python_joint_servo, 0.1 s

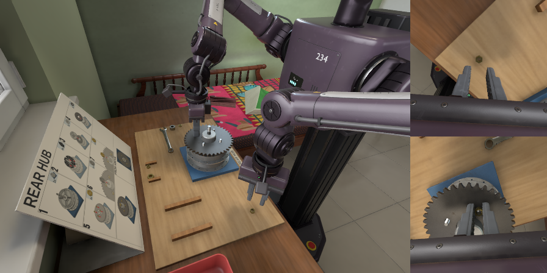R joints 126 20 -125 107 -61 26 10, 457 -83 131, 0 -1 -100, -29 -96 1, 12. L joints 119 47 -125 128 -68 7 31, 371 186 72, 0 0 -100, 69 -72 0, 24. Torso joints 666. Base. Camera 633 459 552, -28 -74 -61, -94 34 2
right.servo_j([2.202, 0.353, -2.184, 1.864, -1.057, 0.455, 0.168])
right.gripper.move(0.012)
left.servo_j([2.076, 0.824, -2.183, 2.241, -1.184, 0.124, 0.533])
left.gripper.move(0.024)
torso.move(0.666)
base.move(0.000, 0.000, 0.000)

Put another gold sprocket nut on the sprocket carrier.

right.servo_j([2.156, 0.385, -2.124, 1.861, -1.125, 0.427, 0.622])
right.gripper.move(0.006)
left.servo_j([2.076, 0.825, -2.184, 2.242, -1.184, 0.123, 0.533])
